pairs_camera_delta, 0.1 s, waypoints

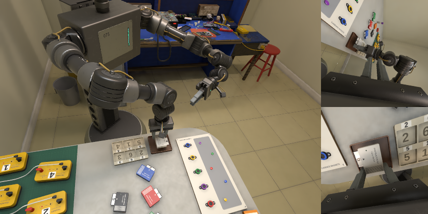R -6 146 896, -9 67 74, -97 11 -21, 49. L 158 -25 851, -69 67 -28, -14 -50 -85, 14. Camera 801, 9 -67 -74

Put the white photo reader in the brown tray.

R: position x=+0 y=+1 z=+1 rotation rx=+0.2 ry=+0.0 rz=-0.3 grip=-12 | L: position x=+0 y=+0 z=+0 rotation rx=-0.2 ry=+0.0 rz=+0.2
